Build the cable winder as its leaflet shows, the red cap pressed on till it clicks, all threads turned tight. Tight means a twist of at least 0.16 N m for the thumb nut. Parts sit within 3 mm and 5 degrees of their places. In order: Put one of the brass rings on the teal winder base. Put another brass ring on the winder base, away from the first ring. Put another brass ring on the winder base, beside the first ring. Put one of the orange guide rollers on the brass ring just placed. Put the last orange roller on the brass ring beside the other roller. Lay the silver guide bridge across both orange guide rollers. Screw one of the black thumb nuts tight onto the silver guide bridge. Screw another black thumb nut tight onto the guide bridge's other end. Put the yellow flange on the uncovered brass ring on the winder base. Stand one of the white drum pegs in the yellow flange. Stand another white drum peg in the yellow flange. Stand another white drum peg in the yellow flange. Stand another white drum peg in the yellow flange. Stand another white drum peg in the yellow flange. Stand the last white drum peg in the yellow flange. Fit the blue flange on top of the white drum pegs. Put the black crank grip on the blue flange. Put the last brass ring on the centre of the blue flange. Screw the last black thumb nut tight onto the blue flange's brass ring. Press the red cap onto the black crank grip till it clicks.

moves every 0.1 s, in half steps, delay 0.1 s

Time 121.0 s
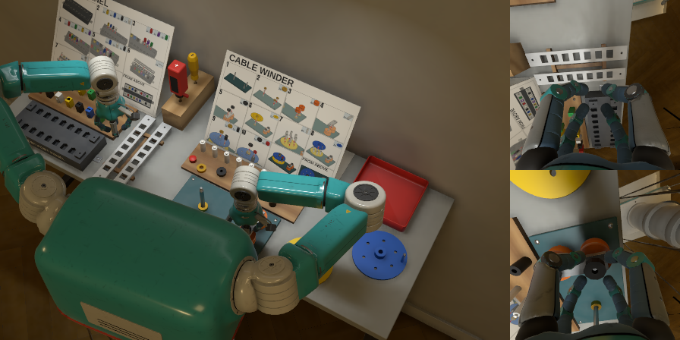C555 R498900479500600500406500465038t500474623i526500623m500526623r475500623e567836457 L410873544500600500516500401028t500521623i521500623m500479623r479500623e343806520

R500498500501384502500
R499498498501384502500
R499496498500382500500
R499496498500384500500
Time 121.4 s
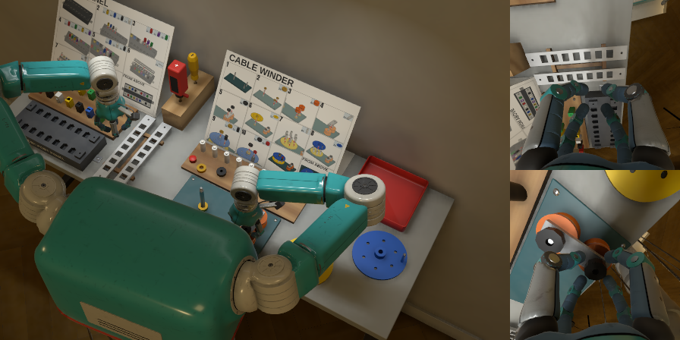C555 R498900479500600500457500410038t500474623i526500623m500526623r475500623e566832458 L410873544500600500516500401028t500521623i521500623m500479623r479500623e343806520

R499498498500384500500
R502498499500384500500
R499498498501384502500t500504500i497500500m500497500r503500500
R499496498501384502500t500505500i496500500m500496500r504500500
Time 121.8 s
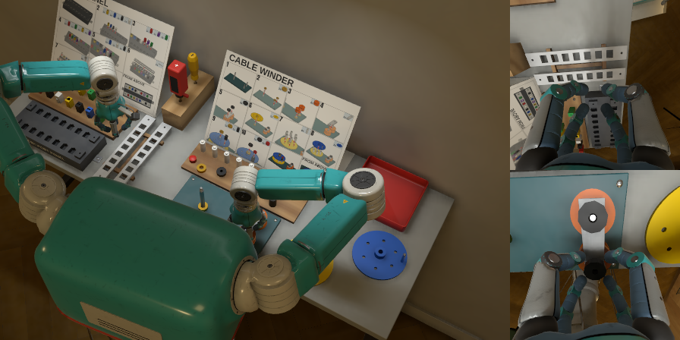C555 R498900479500600500542500409038t500474623i526500623m500526623r475500623e566828459 L410873544500600500516500401028t500521623i521500623m500479623r479500623e343806520

R499496498500392500500t500505500
R500498500500432500500t500505500i496500500m500496500r504500500
Ri496500500m500496500r504500500
R499498498500496500500i496500500m500496500r504500500
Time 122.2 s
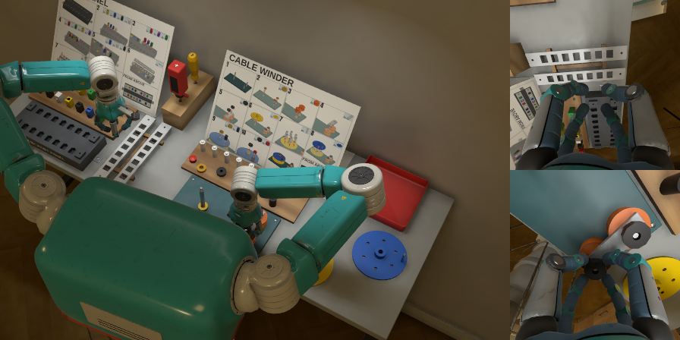C555 R498900479500600500587500451028t500480623i521500623m500521623r479500623e565825460 L410873544500600500516500401028t500521623i521500623m500479623r479500623e343806520

R499496498t500503499i497500499m500496499r504500499
Rt500507496i492500496m500492496r508500496
R499498498500510500500t500508496i490500495m500490495r510500495
R499498498500550500500i491500496
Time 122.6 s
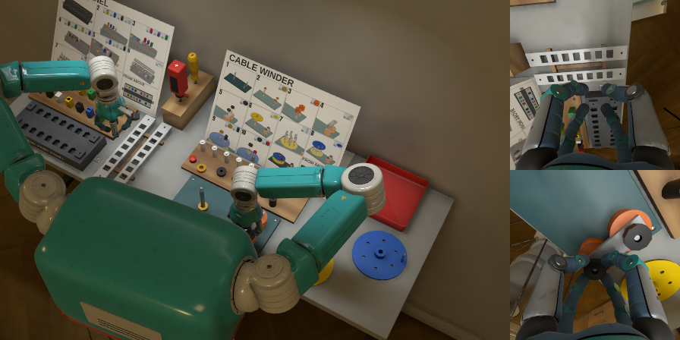C555 R498900479500600500587500451024t500482623i519500622m500520623r481500623e565826460 L410873544500600500516500401028t500521623i521500623m500479623r479500623e343806520

R499496498500592500500i491500496m500490496r510500496
R499496498500612500500t500508496m500489495r510500495
R499496498500616500500
R499496498499616498500t500506498i493500497m500492497r508500497
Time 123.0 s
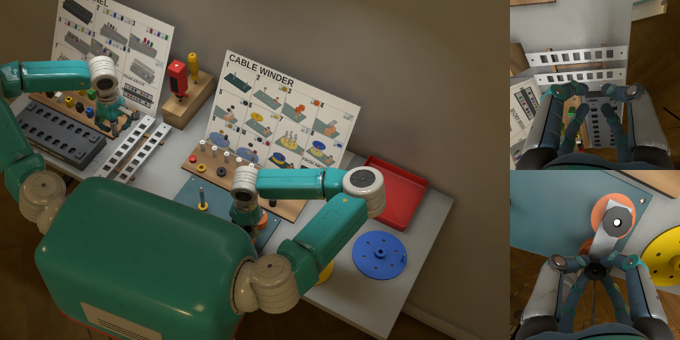C555 R498900479499600500537500407024t500482622i519500622m500519622r481500622e566829459 L410873544500600500516500401028t500521623i521500623m500479623r479500623e343806520

R499496498499616498500r507500497e499514498
R499496498502616499500
R499496498502616499500t500506497m500492496
R499496498500616500500
